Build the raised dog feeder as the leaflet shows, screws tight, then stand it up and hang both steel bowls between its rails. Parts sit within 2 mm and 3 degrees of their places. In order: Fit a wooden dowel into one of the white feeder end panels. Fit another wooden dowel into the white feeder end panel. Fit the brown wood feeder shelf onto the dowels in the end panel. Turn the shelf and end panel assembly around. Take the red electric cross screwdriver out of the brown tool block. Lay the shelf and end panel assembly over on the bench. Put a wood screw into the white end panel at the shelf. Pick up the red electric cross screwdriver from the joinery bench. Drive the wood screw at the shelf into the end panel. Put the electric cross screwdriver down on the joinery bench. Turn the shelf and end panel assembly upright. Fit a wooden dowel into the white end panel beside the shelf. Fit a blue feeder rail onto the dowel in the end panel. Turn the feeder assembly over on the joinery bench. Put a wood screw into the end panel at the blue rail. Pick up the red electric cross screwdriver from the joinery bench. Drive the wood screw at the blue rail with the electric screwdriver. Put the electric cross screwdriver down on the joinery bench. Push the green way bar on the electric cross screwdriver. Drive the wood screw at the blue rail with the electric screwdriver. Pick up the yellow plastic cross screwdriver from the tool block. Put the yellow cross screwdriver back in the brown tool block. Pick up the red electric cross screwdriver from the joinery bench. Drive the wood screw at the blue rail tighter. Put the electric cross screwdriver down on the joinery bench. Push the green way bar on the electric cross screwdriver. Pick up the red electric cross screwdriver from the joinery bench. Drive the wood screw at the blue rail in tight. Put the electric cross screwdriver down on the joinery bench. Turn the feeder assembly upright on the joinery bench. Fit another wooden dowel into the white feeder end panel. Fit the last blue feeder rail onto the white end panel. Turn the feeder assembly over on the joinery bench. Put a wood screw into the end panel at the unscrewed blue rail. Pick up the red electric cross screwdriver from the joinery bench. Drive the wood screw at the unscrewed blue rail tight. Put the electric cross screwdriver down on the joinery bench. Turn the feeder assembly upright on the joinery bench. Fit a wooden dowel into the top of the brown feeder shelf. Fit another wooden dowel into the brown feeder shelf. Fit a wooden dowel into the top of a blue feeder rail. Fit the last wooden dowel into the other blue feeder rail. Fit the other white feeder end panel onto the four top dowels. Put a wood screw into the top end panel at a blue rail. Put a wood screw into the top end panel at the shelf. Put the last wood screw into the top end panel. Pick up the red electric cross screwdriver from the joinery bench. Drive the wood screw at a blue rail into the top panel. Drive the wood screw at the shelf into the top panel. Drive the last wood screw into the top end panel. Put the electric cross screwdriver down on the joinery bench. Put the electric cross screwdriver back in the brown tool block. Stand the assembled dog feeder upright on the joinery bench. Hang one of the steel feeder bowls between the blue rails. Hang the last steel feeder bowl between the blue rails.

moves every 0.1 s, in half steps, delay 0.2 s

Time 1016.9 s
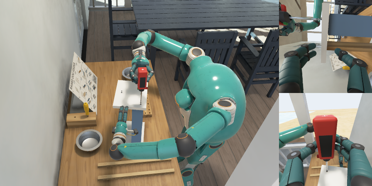C543 R508684474508516402400499491035t500475645i512527646m488527646e521698601 L487729460510501600500600499049t500533645i512467647m488468647e550701394

hold
R498520497
hold
R499520498
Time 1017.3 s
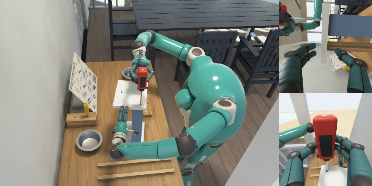C543 R508684475508515401400498491035t500475645i512527646m488527646e521699601 L487729460510501600500600499049t500533645i512467647m488468647e550701394

hold
R497520500
R497520500
R499520498
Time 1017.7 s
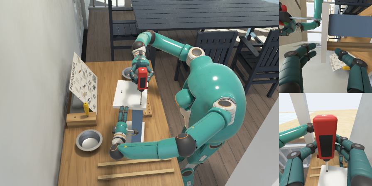C543 R508684475508515401400498491035t500475645i512527646m488527646e521699601 L487729460510501600500600499049t500533645i512467647m488468647e550701394

R499520498
hold
R498520497
R498520497
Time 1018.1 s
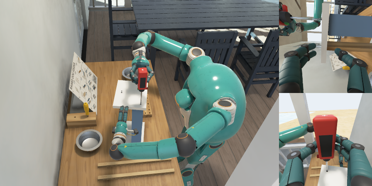C543 R508684475509515401400498491035t500475645i512527646m488527646e521700601 L487729460510501600500600499049t500533645i512467647m488468647e550701394

hold
R497520500
R497520500t500535483i500467486m500468487
hold
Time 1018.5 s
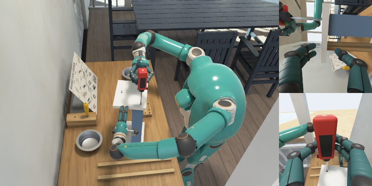C543 R508685475509515401400498491035t500475645i512527646m488527646e521700601 L487729460510501600500600499049t500533645i512467647m488468647e550701394

hold
R498514497
R499506498
hold
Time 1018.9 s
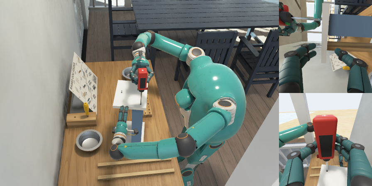C543 R508685475509515401400498491035t500475645i512527646m488527646e521700601 L487729460510501600500600499049t500533645i512467647m488468647e550701394

R497506500
hold
hold
R497510500
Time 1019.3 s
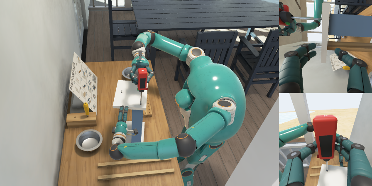C543 R508685475509516402400499491035t500475645i512527646m488527646e521700601 L487729460510501600500600499049t500533645i512467647m488468647e550701393

R497514500
R499520498
R499526498
R497528500
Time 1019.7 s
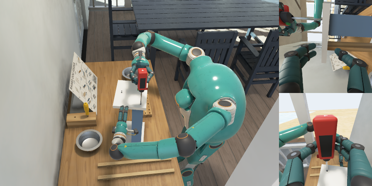C543 R508685475509515402400498491035t500475645i512527646m488527646e521700601 L487729460510501600500600499049t500533645i512467647m488468647e550701394

R496530498t500537481i500469488m500470489
hold
R498530497
R496530498
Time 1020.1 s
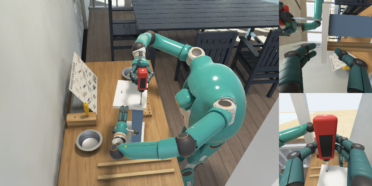C543 R508685475508514401400498491035t500475644i512527646m488527646e521701601 L487729460510501600500600499049t500533645i512467647m488468647e550701394

R496532498
hold
hold
hold
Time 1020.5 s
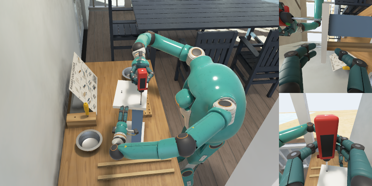C543 R508686475509514401400498491035t500476644i512528647m488528647e521701601 L487729460510501600500600499049t500533645i512467647m488468647e550701394

R498532497
hold
hold
hold
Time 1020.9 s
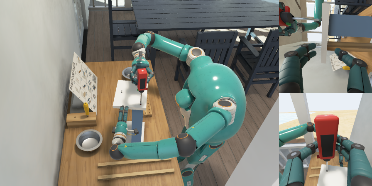C543 R508686475509514401400498491035t500476644i512528647m488528647e521701601 L487729460510501600500600499049t500533645i512467647m488468647e550701394

R496532498
hold
hold
hold
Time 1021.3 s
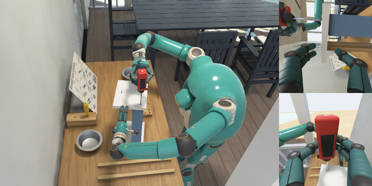C543 R508686475509514401400498491035t500476644i512529647m488528647e521702601 L487729460510501600500600499049t500533645i512467647m488468647e550701394

R498530497
R498532497
hold
hold
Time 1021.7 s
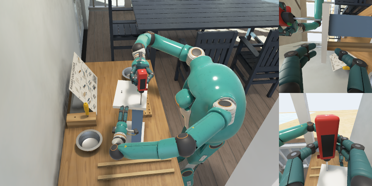C543 R508687475509514401400498491035t500477643i512529647m488529647e521702601 L487729460510501600500600499049t500533645i512467647m488468647e550701394

hold
R496532498
hold
hold
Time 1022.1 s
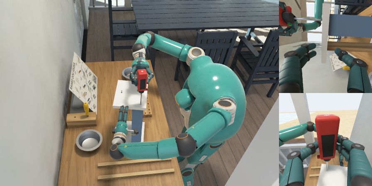C543 R508687475509514401400498491035t500477643i512529647m488529647e521702601 L487729460510501600500600499049t500533645i512467647m488468647e550701394

R495532496
hold
hold
hold
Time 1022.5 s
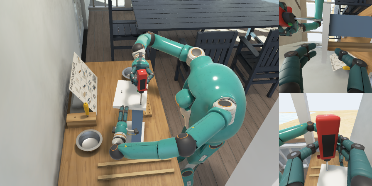C543 R508687475509514401400498490035t500477643i512529648m488529647e521702601 L487729460510501600500600499049t500533645i512467647m488468647e550701394

hold
Rm500466486
R496530498
hold
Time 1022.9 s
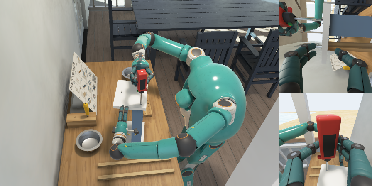C543 R508687475510514401401498490035t500478642i512530648m488530648e521703601 L487729460510501600500600499049t500533645i512467647m488468647e550701394

hold
hold
hold
hold
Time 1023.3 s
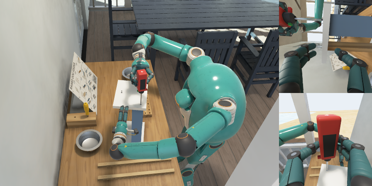C543 R509687475510514401401498490035t500478642i512530648m488530648e521703601 L487729460510501600500600499049t500533645i512467647m488468647e550701394

hold
hold
hold
hold
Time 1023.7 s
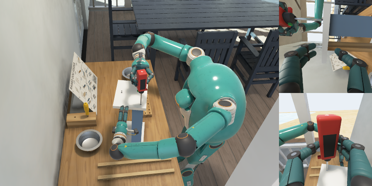C543 R509687475510514401401498490035t500479642i512531648m488530648e521703601 L487729460510501600500600499049t500533645i512467647m488468647e550701394

hold
hold
hold
hold
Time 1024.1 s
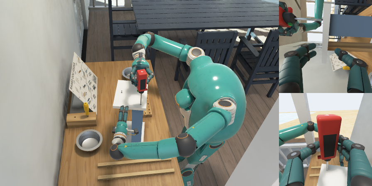C543 R509687475510514401401498490035t500479642i512531648m488530648e521703601 L487729460510501600500600499049t500533645i512467647m488468647e550701394

hold
hold
hold
R496524498
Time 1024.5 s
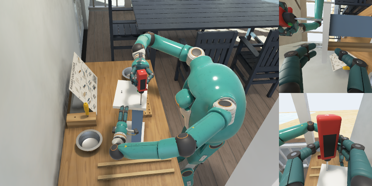C543 R509687475510514401401498490035t500479642i512531648m488530648e521703601 L487729460510501600500600499049t500533645i512467647m488468647e550701394

R493516498
R493500498
R494482499
R489462505
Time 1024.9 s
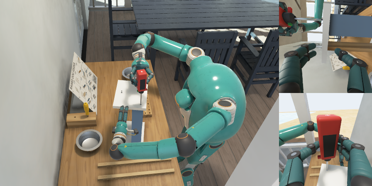C543 R508687475510515402401498490035t500479642i512530648m488530648e521702601 L487729460510501600500600499049t500533645i512467647m488468647e550701394

R482448516m500467487
R462462533500500500500e504496505
R443482547e500514507
R425498557499498498500e498528507
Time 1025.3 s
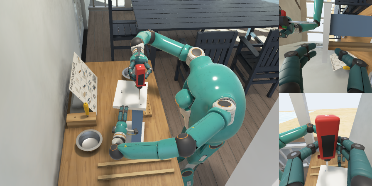C543 R505679477509516402400498491035t500477643i512529647m488529647e521698601 L487728460510501600500600499049t500533645i512467647m488468647e550701393

R424502558e498528504
R433504554500498500500e497522500
R444504546500498500500e496514495
R456506532500498500500e496510495
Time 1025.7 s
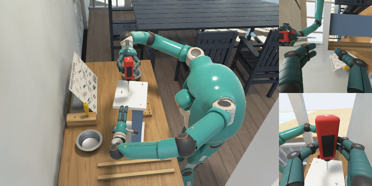C543 R490678489510516402401499490035t500477643i512529647m488529647e521702602 L487729460510501600500600499049t500533645i512467647m488468647e550701393

R471504521e496504495
R482504513e498502497
R490500507
hold
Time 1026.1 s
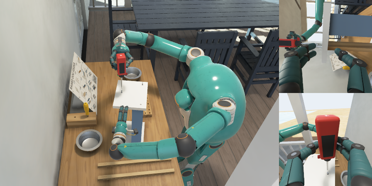C543 R482679495511516402401499488035t500477643i512529647m488529647e520705601 L487729460510501600500600499049t500533645i512467647m488468647e550701393

hold
hold
R500502500
hold
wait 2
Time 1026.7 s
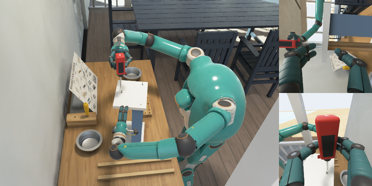C543 R481679496511516402401499488035t500477643i512529647m488529647e520705601 L487729460510501600500600499049t500533645i512467647m488468647e550701393

R500502500
R503506500
R504510502501498502500t500535481i500467487m500468488
R506510501
R504508499
R502508499
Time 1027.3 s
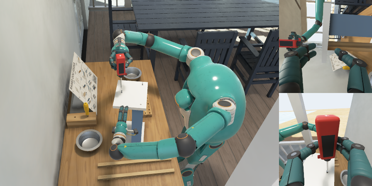C543 R482680496512517402401498488035t500477643i512529647m488529647e521705602 L487729460510501600500600499049t500533645i512467647m488468647e550701393

R502508499
R500508497
R500506497
R500508497
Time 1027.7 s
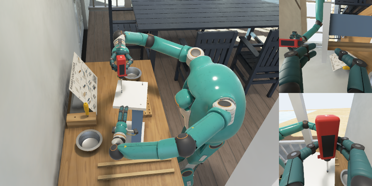C543 R483682496512517402401498488035t500477643i512529647m488529647e521707602 L487729460510501600500600499049t500533645i512467647m488468647e550701393

R500508500
R498510501
R500510500
R500510500
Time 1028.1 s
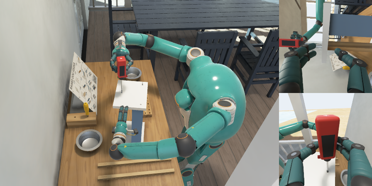C543 R483683495512517402401498488035t500477643i512529647m488529647e521707602 L487729460510501600500600499049t500533645i512467647m488468647e550701394

hold
hold
hold
hold
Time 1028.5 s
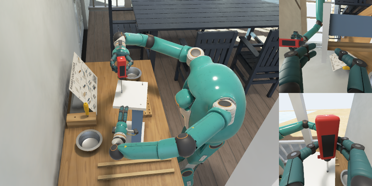C543 R483684496512516402401497488035t500477643i512529647m488530647e521708603 L487729460510501600500600499049t500533645i512467647m488468647e550701394

hold
hold
hold
R500512500
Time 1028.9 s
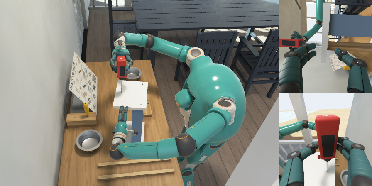C543 R483684496512516402401497488035t500477643i512529647m488529647e521708603 L487729460510501600500600499049t500533645i512467647m488468647e550701394

R500516500
R499522498
R499526498
R497528500
